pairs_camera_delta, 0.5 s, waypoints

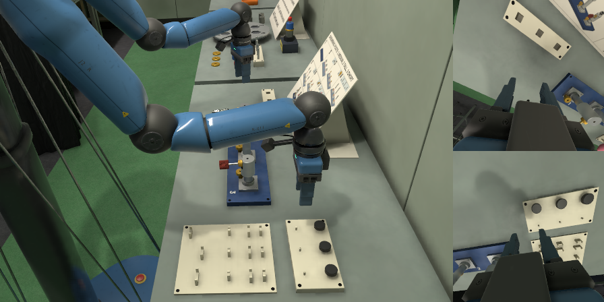R 183 99 886, 5 82 57, -1 58 -82, 44. L 59 -275 1378, 5 82 57, 37 51 -78, 52. Base. Camera 707, -5 -82 -57

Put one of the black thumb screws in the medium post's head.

R: position x=+39 y=+62 z=+8 rotation rx=-0.2 ry=+0.3 rz=-0.3 | L: position x=+0 y=+0 z=+0 | base forward=+0 left=+0 turn_left=+0.0
